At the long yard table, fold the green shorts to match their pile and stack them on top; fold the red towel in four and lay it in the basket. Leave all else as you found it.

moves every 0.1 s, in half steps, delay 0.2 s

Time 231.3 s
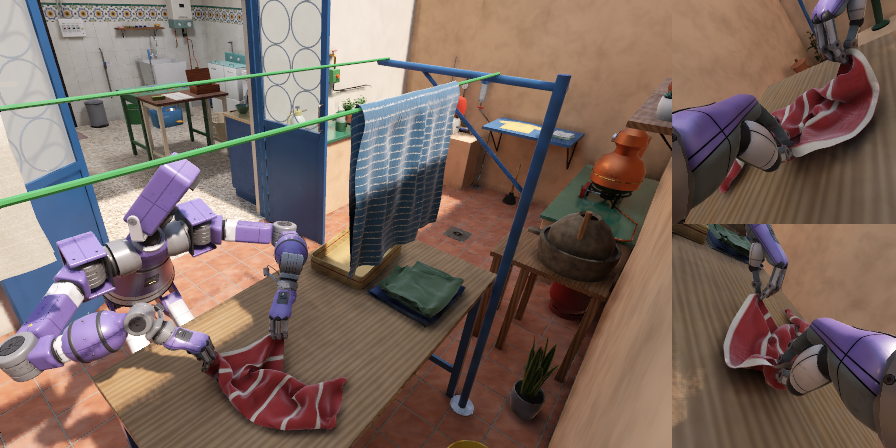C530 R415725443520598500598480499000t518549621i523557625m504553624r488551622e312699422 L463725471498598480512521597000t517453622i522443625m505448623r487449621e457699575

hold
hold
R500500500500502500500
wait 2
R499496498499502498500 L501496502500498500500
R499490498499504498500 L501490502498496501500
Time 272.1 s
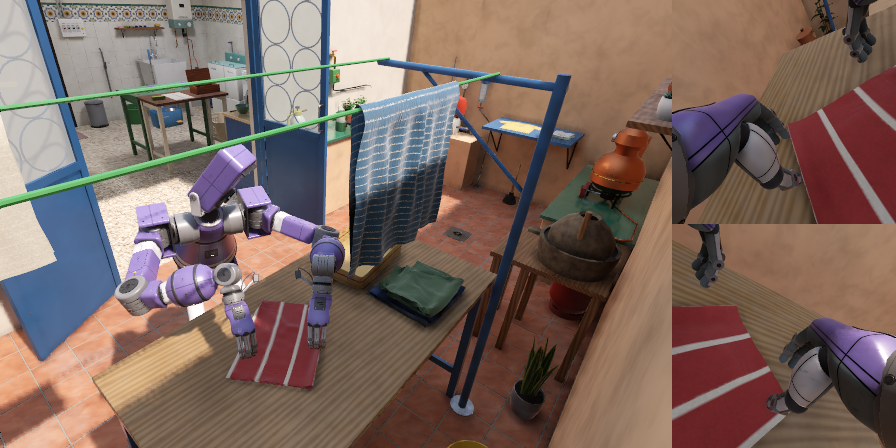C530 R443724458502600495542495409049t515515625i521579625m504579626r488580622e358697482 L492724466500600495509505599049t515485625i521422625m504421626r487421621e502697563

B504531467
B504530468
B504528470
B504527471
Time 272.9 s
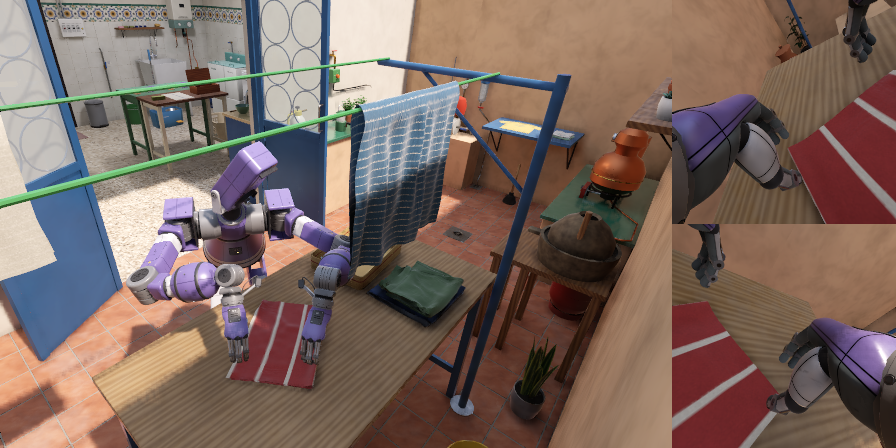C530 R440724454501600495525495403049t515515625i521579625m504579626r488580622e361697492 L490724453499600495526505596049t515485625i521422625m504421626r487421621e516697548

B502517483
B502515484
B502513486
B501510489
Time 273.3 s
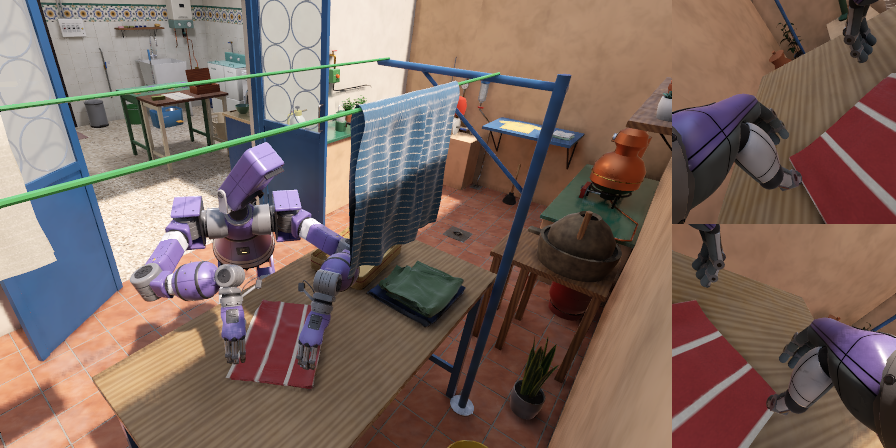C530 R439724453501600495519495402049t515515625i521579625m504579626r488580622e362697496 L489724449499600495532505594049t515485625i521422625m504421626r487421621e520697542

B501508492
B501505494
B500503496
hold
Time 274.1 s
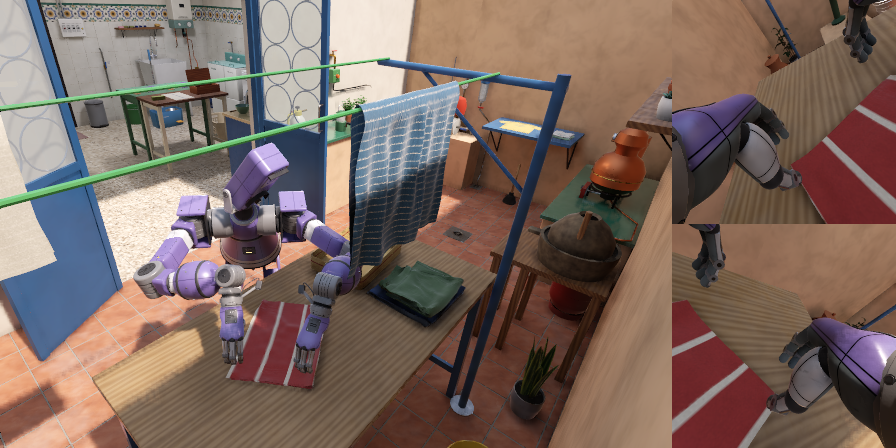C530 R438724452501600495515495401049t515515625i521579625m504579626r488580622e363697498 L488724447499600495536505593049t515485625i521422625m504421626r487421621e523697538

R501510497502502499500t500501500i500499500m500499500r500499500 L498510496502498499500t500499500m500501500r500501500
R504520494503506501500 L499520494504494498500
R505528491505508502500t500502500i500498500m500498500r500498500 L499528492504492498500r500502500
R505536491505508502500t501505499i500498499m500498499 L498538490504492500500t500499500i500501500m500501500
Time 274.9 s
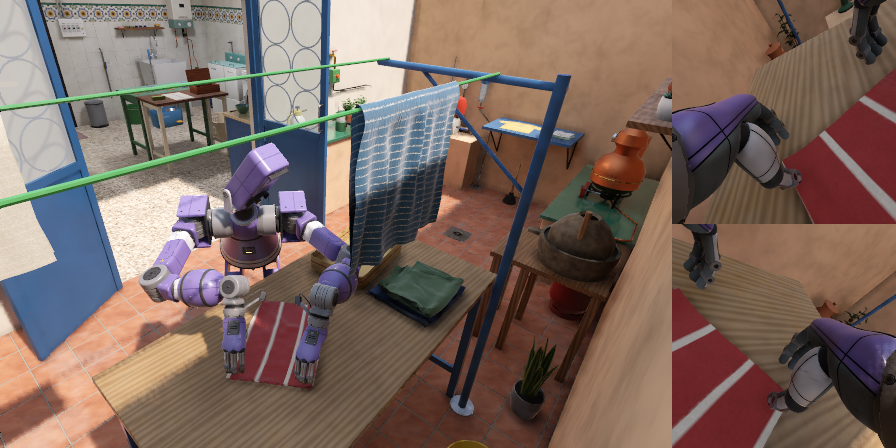C530 R439734450500600500509500400043t515518624i521576625m504577625r488577622e366701498 L487734444500600499530501595045t515483625i521423625m504423626r487423622e520700536

R500534496502500499500t500498500 L498534496
R499524498 L499524498
R500514500 L500514500
R500506500500500500500 L500506500
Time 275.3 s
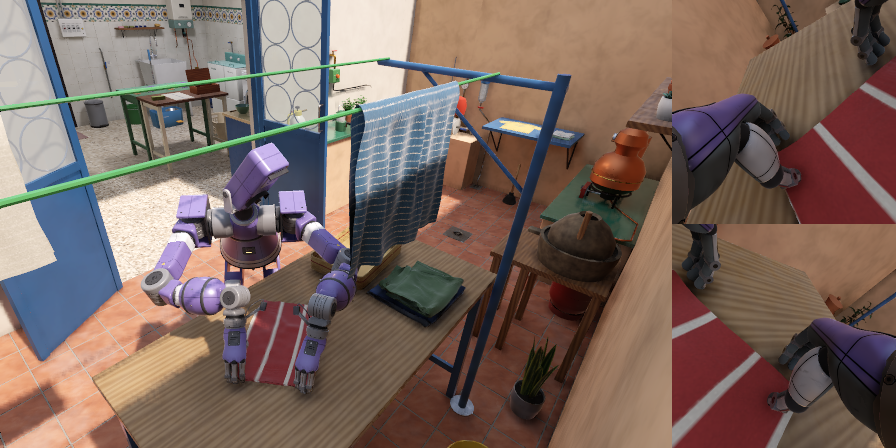C530 R439742449500600501508501400043t515518624i521576626m504576625r488577622e367705499 L487742443500600501529499596044t515483625i521423625m504424625r487423622e519703535

hold
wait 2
R500500500 L500500500
R500502500 L500504500
R500506500 L500506500
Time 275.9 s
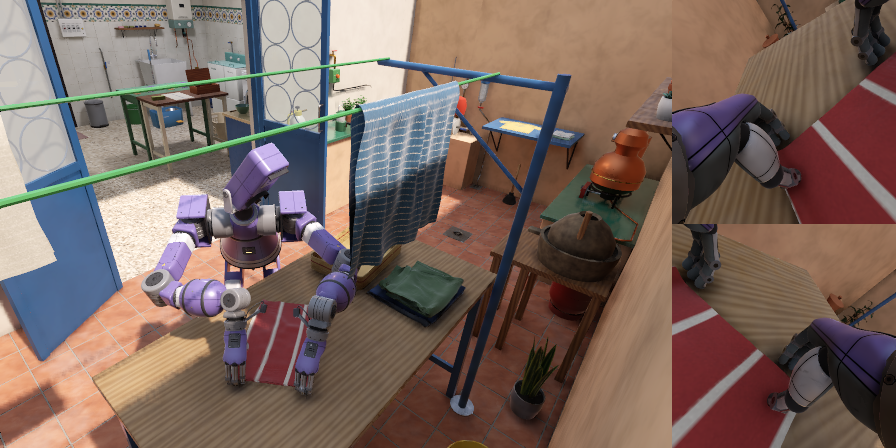C530 R439743449500600502508502400044t515517624i521576626m504576625r488577622e367706499 L487743443501600501529499596044t515483625i521423625m504424625r487423622e518704535

R500506500 L500506500
R500506500 L500506500
hold
R500508500t500501500i500498499r500495500 Lt500499500i500501500r500505500
Rt501508499i500494499m500498500r500493500 Lt500491499i499505499m500502500r500506500
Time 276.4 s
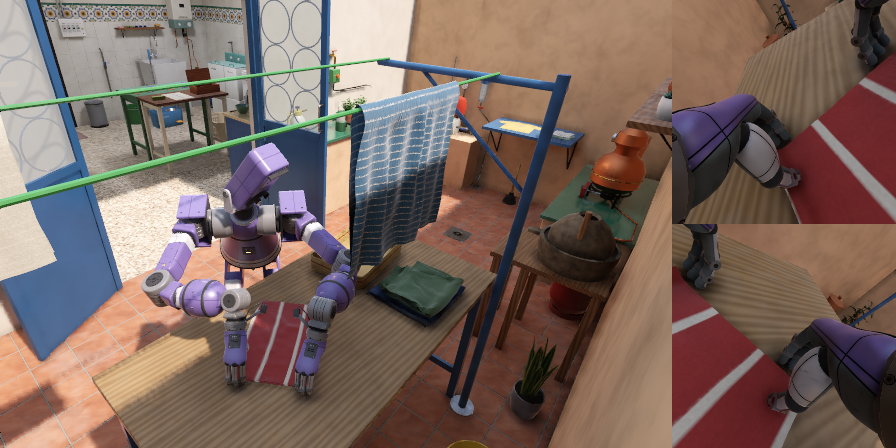C530 R439744449500600501508501400044t515517624i521576626m504576625r488577622e367707499 L487744443501600501529499596044t515483625i521423625m504424625r487423622e518705535

Rt501516497i499490498m500496499 Lt501481496i499511498m500505499
R499506498t502525494i499487497m500493498 Lt502471492i499516497m500508498r500503500
R499506498t502520496r500497500 L501506497t502479494m500507499r500504500
Rt500504500i500497500m500497500r500497500 Lt501496500i500504500m500504500r500505500
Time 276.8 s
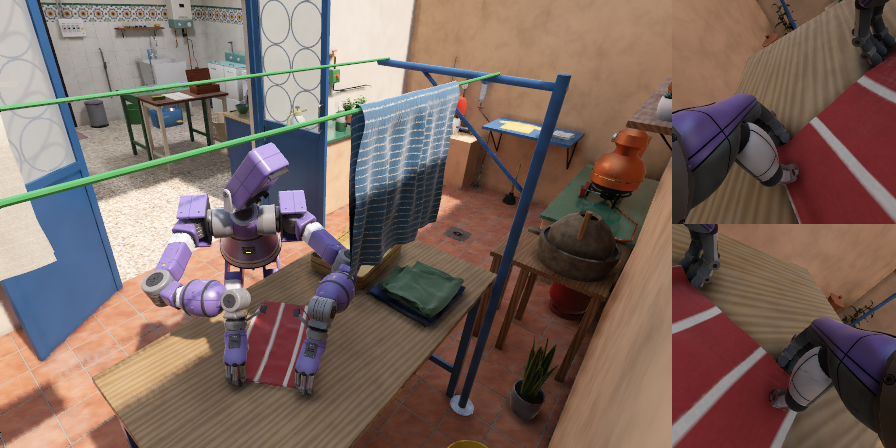C530 R439744449500600502508502400025t516530622i521567624m504572624r488570622e367707500 L487744443501600501529499596020t516467621i520433624m504429624r487429622e518705535

Rt499492503i500502502r500495500 L501504502t499511505i500497502m500501502r500506500
R500504500t499490503m500499502r500495500 L501506502502500499500t499512505r500505500
R500506500 Lm500501501r500504500
R500508500t499494502r500497500 L500508500m500502501r500504500
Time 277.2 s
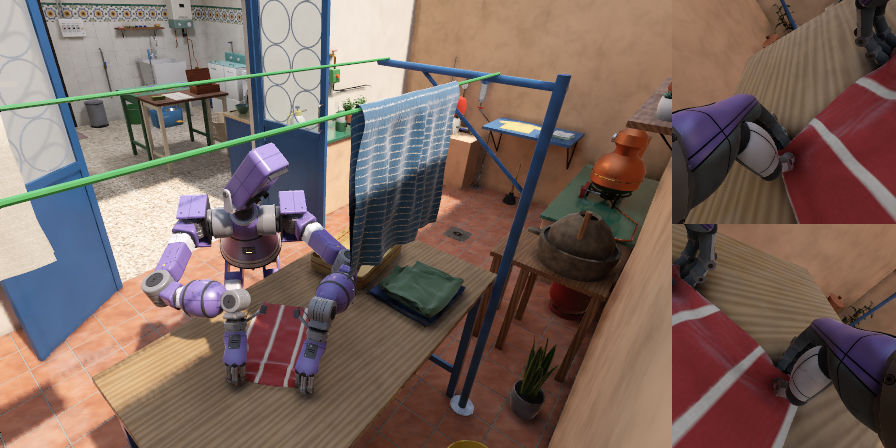C530 R439744449500600501508501400016t516535622i520564624m504569624r488566622e366707500 L487744443500600501529499596014t516464622i520437624m504432624r487434622e518705535

Lm500502500
Rt499495502
Lt500505501
Rt499493502i501503501r500504500 L501508502t499507501i501497500m500498500r500496500
R500508500t499491502i501504501m500502501r500507500 Lt499509502i501495501m500496501r500492500
Ri500505500m500502500r500508500 Lt500509502i501495501r500491500
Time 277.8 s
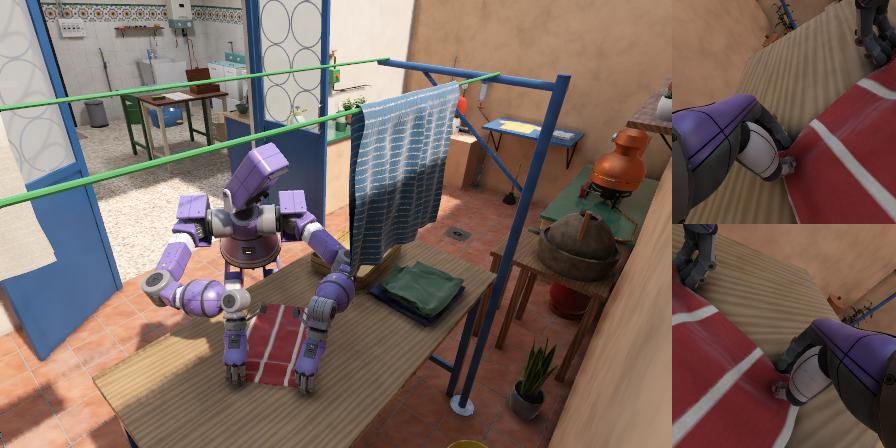C530 R439744449500600501508501400018t516533623i520565625m504568625r488562622e366707500 L487744443501600501529499596017t516467623i520436625m504434625r487439622e518705535

R501506502t499490501i500505500r500505500 Lt500509502i500495501
Rt500490501m500502500 L502508499t500509501m500497500
Rt500489501i500501500m500501500 Lt500509501i500496500
R500508500t500491501 Lt500509501
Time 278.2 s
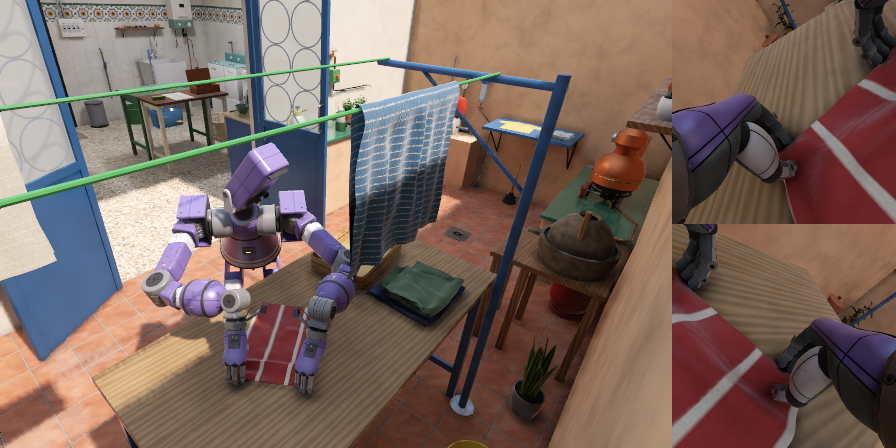C530 R439744449500600501508501400027t515528623i521570625m504570625r488570622e367707499 L487744443501600501529499596026t515472624i521431625m504431625r487430622e518705535

Rt500499501i500496500m500497500r500497500 L501506502t500500501i500501500m500501500r500505500
Rt500507499r500495500 Lt501490498i500506499m500504499r500506500
Rt500500501i500499500m500498500r500498500 Lt502479494i499513497m500507498
R500506500t500503500i500498500m500499500r500497500 Lt503471489i499516495m500508497
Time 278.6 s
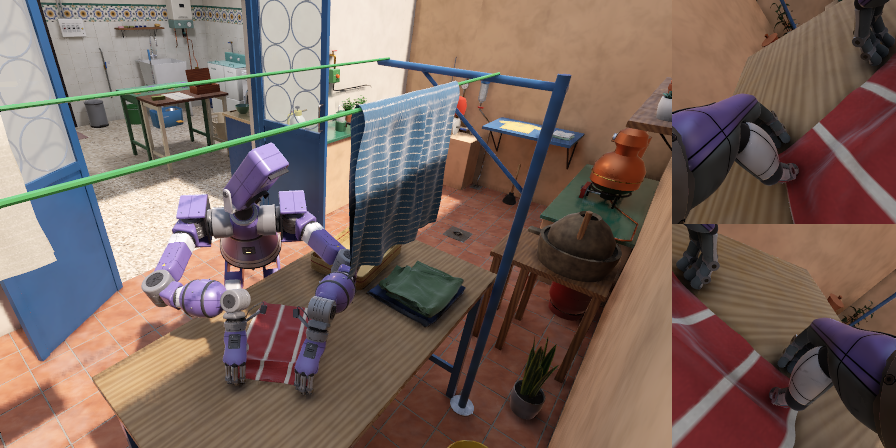C530 R439744449500600502508501400029t515525624i521569625m504569625r488569622e367707499 L487744443501600502529498596030t515475624i521430625m504430625r487432622e518704535

Rt502515496i500491498m500495498r500496500 L501506497t500504501i500498501m500499501r500499500
Rt502519494i500489497m500494498 Lt499507503i500496502m500499501r500502500
Rt502516496r500496500 L500504500t499507504i500497502m500499502r500503500
R499504498t500504499i500497499r500497500 Lt499512503i501494502m500498501r500498500
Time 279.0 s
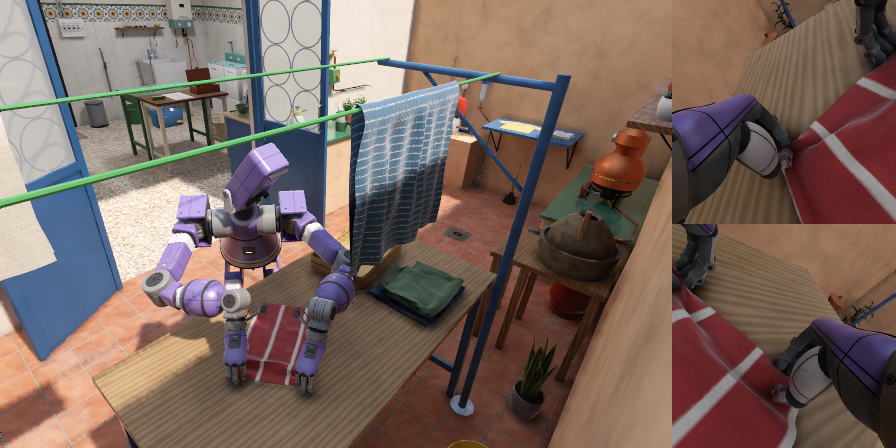C530 R439744449500600502508502400016t515533622i521563624m504565624r488565622e367707499 L487744443501600502529498596007t516460620i520440623m504436623r487435622e518705535

Rt499497502i500500501m500499501r500497500 L500508500t499514503i501493502m500498501
R500500500t499496502 L500502500500500500500t499516503i501492502m500497501
Rr500498500 Lt499514502m500499500
Rt500500501i500498500m500498500r500498500 L502504499t500511501i500496500
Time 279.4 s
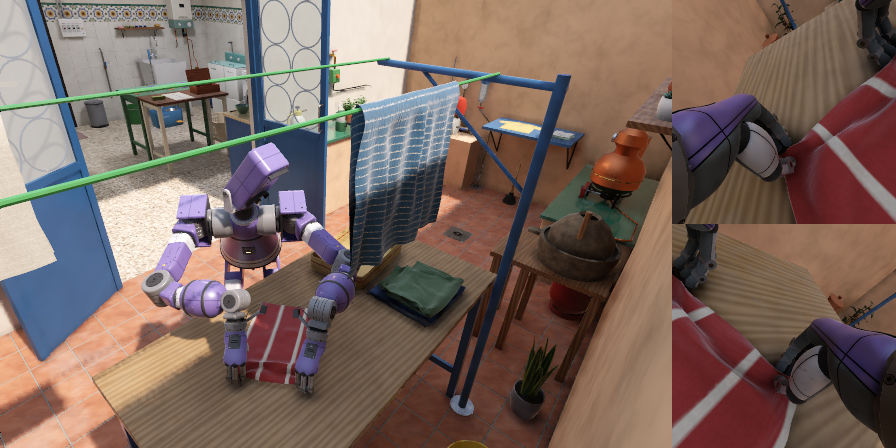C530 R439744449500600501508501400007t516539621i521560624m504562624r488561622e367707500 L487744443501600501529499596019t515468623i521435625m504433625r487434622e518705535

Rr500498500 Lt500507501i500498500
Rt500501500i500497500r500498500
Rt499499500i500498500m500499500r500498500 Lt500503501i500502500
Rt500502500i500497499m500498500r500498500 L501504502t500498500i500504499m500502500r500503500
R500498500t501514495i499490497m500495499 L501502502t500493499i500507499m500504500r500505500
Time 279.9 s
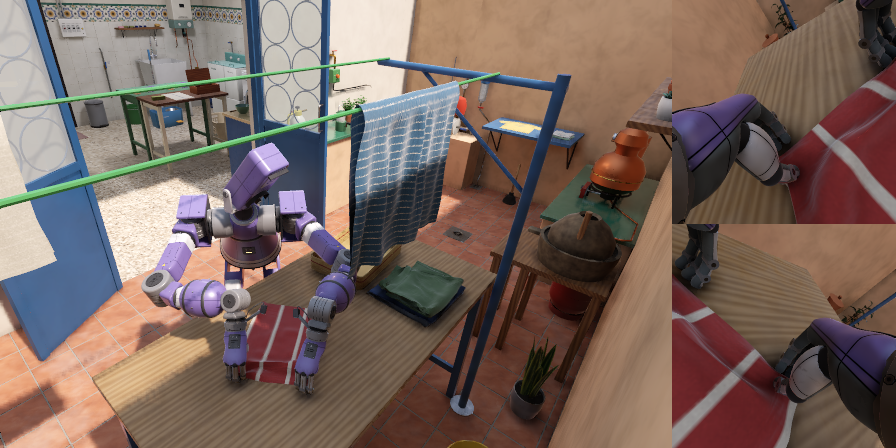C530 R439744449500600501508501400006t516539622i521560625m504560624r488558622e367707500 L487743443501600501529499596032t515478625i521430626m504433625r487433622e518705535

R501494502t503527487i499482493m501491497 L501496502t500493500i500506500r500505500
R502482504497500499500t504531483i499479491m501490496r500499500 L502486504498500501500t500493499m500504500r500505500
R502472504496500500500i499480491m501491496r500498500 L501474506495500502500t500495500i500504500m500504500r500505500
R501464506494500501500t504528484i499479491r500497500 L502466510495502502500t500495500i500506500m500504500r500505500
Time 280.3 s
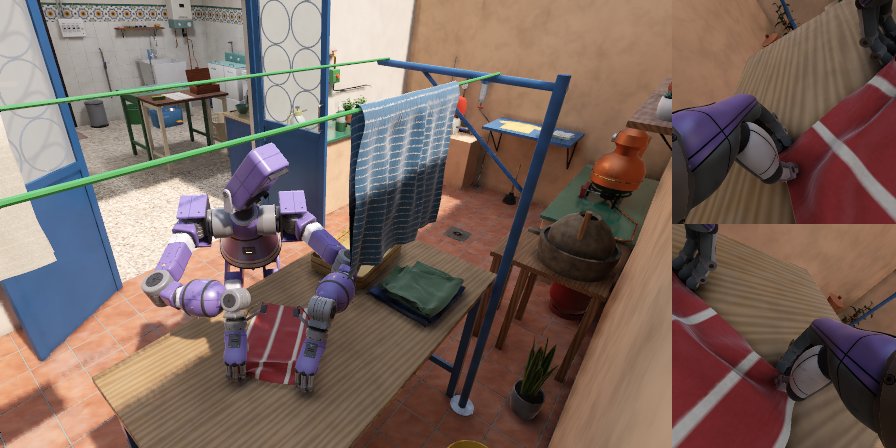C530 R439744449500600502508502400000t516543621i521557624m504556624r488556622e367707499 L487743443501600501529498596022t515473625i521436625m504436625r487437622e518704535

R500462511491500500500t504529483i500478490m500491496 L503462512495502502500i500506500m500504500r500505500
R499460513491500500500r500498500 L504462514493500503500t500495500i500505500m500505500r500505500
R500460515491500500500i502477490m500490496r500498500 L502462514491500504500t500495500i500506500r500505500
R501462517489500500500t502528483i497476489r500498500 L503462516488500503500t500495500i500506500m500505500r500506500
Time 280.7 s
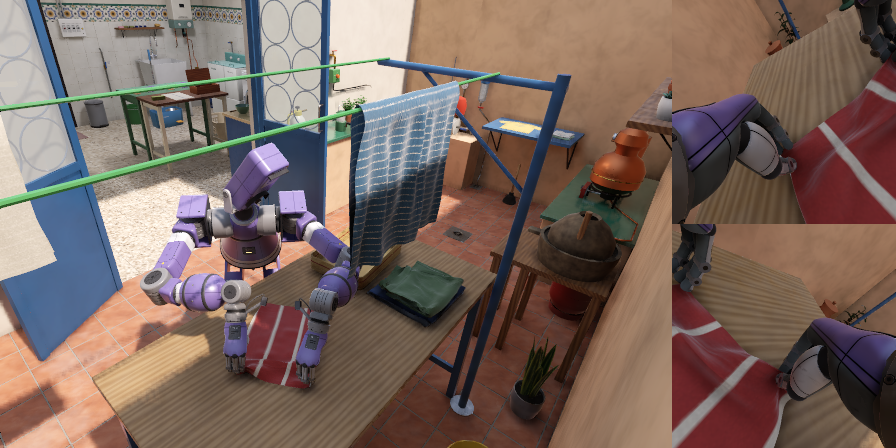C530 R439735451500600496508496400000t517545621i520558625m504554623r488553622e366704499 L487735445499600497530503595010t515467625i521443626m504441625r487444622e522703538

R501464517488500499500t502529483 L502462519488500503500t500495500i500506499m500505500r500506500
R501468517488500499500i496475489m501494498r500498500e495482498 L504468518491500504500t500495500i500503499m500505500r500501500
R500472515491500500500 L502474514491500504500t500493497i499505498m500501499
R501482513494500501500 L500482511493500503500t502477490i498513495m500505497
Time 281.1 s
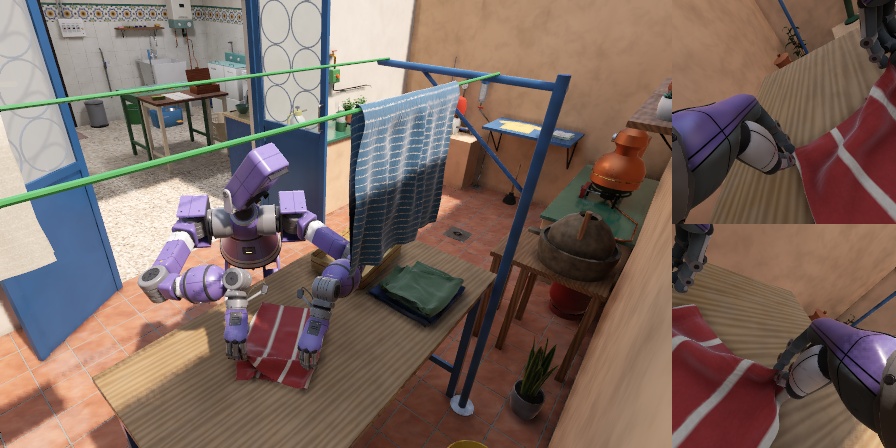C530 R440728454501599489508489401000t519546621i524558625m504550622r488552622e365702499 L488728448497599489530511595000t515462625i521448626m504446625r487450622e526702542

R501490508496500500500t503530483i499474488m501493497r500499500 L501490506496500502500t503473487i498516493m501507496
Rt503530482 L501496502498500501500t503483493i499511495m500504498
R500498500i499473487 L501498502t502494498i500506498m500501500
Rm500492496r500499500 Lt501501500i500502499m500499501
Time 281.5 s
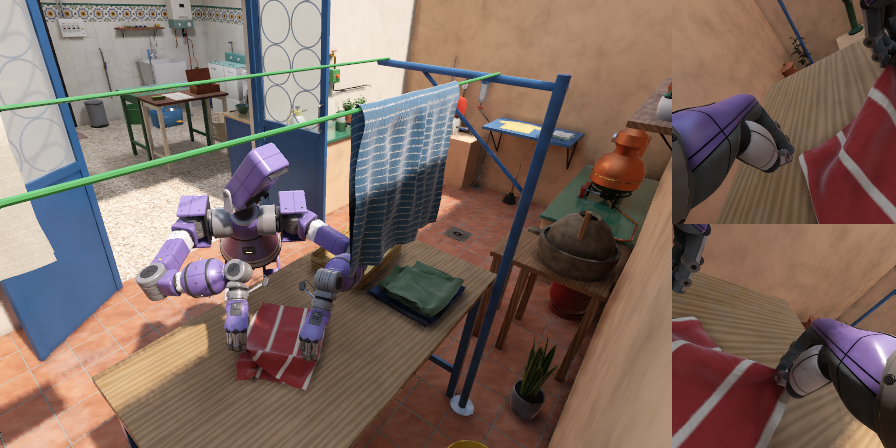C530 R440724457501599483508483402000t518546621i520558626m505550623r488550622e364699498 L488724451495599484529517594000t514456623i521449626m504450624r487449622e528701546

L500500500m500499501
Rt501530481
hold
hold
